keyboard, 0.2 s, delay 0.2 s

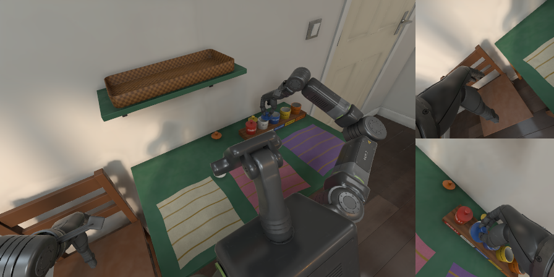R 238 529 754, 0 100 0, -63 0 78, 7, tips 15 36 124, 24 58 126, 6 57 125, -10 43 56, -22 42 51. L -356 492 189, 0 100 0, 48 0 -88, 96, tips 15 12 123, 21 -106 124, 4 -106 125, -13 -107 122, -28 -104 102. Base. Camera 1416, -7 66 75, 100 10 0

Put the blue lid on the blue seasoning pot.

R> d20 f4 w24 x7
